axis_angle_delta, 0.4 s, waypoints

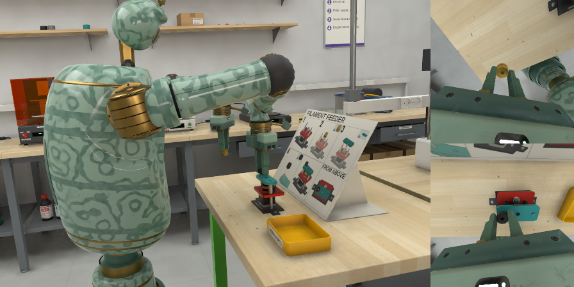R 454 -5 961, 0 0 -100, 15 -99 0, 24. L 401 220 998, 0 0 -100, -68 -74 0, 25. Base. Camera 21 -1025 1262, 26 95 -19, 96 -28 -6

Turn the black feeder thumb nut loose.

right position: 0.0 0.0 0.1; rotation: 0.00 0.00 1.00 16.0; gripper: 3.6
left position: 0.0 0.0 0.0; gripper: 0.1
base: 0.0 0.0 0.0
